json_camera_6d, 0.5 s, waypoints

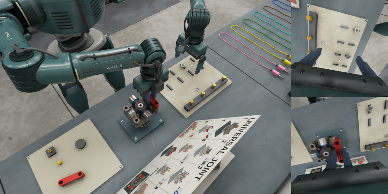R 18 -2 691, 0 56 83, 78 -52 35, 18. L 177 -146 821, 0 55 83, -61 -66 44, 110. Base. Camera 716, 1 -55 -83
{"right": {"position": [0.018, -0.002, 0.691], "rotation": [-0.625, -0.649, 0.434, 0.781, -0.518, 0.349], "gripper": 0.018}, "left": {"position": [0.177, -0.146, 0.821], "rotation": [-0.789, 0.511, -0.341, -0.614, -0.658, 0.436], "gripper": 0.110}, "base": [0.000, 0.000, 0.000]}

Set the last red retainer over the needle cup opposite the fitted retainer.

{"right": {"position": [0.017, -0.005, 0.684], "rotation": [-0.621, -0.652, 0.435, 0.784, -0.515, 0.347], "gripper": 0.033}, "left": {"position": [0.177, -0.146, 0.821], "rotation": [-0.789, 0.511, -0.341, -0.614, -0.657, 0.436], "gripper": 0.110}, "base": [0.000, 0.000, 0.000]}
